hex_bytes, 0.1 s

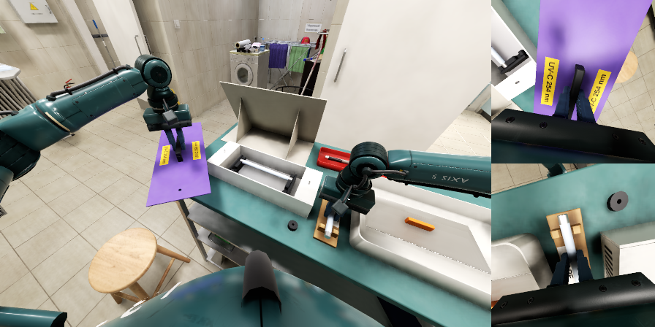R 251 429 255, 0 100 0, -88 0 47, 15. L -208 302 417, 0 100 1, -96 0 -26, 14. Base. Camera 465, 0 67 74, 100 0 0

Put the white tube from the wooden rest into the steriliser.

8087FD7EB800800800E84800800800800800800FFB800800800
